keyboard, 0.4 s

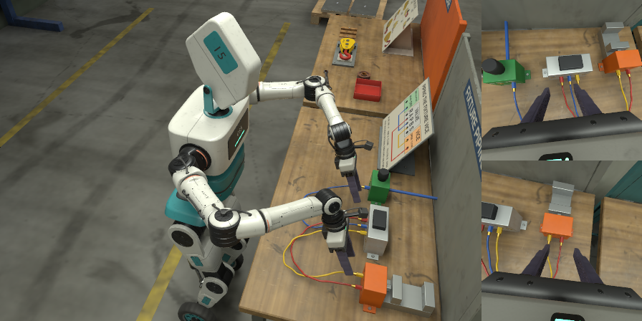R 327 1105 748, 36 92 -15, -28 -5 -96, 61. L 413 1108 1044, 33 91 -26, -28 -17 -95, 61. Base. Camera 1270, -1 67 74, 100 1 0

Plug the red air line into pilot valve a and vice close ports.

R> a7 r18 w3 z13 L> a6 r18 w5 z13
